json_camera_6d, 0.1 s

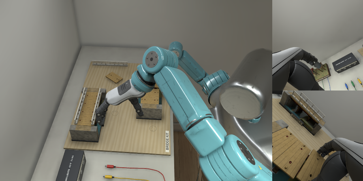R 76 -41 1432, -1 73 69, -100 -6 6, 83, tips 15 -1 124, 21 97 126, 4 97 125. L -45 74 821, 0 73 69, 98 -13 13, 96, tips 15 12 123, 21 -106 124, 4 -106 125. Base. Camera 1909, 0 -73 -69
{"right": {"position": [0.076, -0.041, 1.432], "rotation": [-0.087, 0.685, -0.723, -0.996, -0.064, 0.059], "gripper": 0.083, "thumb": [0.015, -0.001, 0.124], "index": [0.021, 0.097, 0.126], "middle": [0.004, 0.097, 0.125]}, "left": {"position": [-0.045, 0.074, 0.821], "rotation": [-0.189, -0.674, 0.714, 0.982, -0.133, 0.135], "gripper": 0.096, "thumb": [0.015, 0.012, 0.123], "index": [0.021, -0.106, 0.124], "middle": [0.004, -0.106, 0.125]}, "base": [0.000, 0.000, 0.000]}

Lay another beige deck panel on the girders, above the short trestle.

{"right": {"position": [0.076, -0.036, 1.436], "rotation": [-0.080, 0.690, -0.719, -0.997, -0.060, 0.053], "gripper": 0.069, "thumb": [0.016, 0.009, 0.125], "index": [0.021, 0.091, 0.127], "middle": [0.004, 0.093, 0.125]}, "left": {"position": [-0.044, 0.074, 0.821], "rotation": [-0.189, -0.674, 0.714, 0.982, -0.133, 0.135], "gripper": 0.096, "thumb": [0.015, 0.012, 0.123], "index": [0.021, -0.106, 0.124], "middle": [0.004, -0.106, 0.125]}, "base": [0.000, 0.000, 0.000]}
